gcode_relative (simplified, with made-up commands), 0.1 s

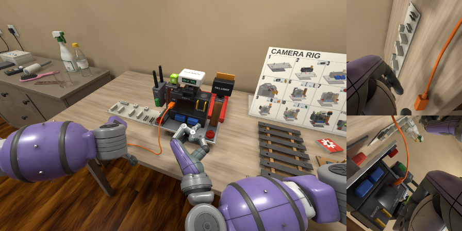R 480 -69 153, 81 -51 27, 53 85 0, 0, tips 21 44 80, 17 48 124, 6 44 74, -10 40 66. L 548 235 35, 21 65 -73, -97 23 -7, 14, tips 17 -26 107, 17 -67 108, 6 -43 74, -10 -40 66. Base. Head 0 40. Camera 189 0 439, 77 0 -64, 0 -100 0

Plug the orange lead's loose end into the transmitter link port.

T2 G91 G1 X-0.4 Y0.2 Z-4.2 A0.0 B0.0 C1.6 S14.9
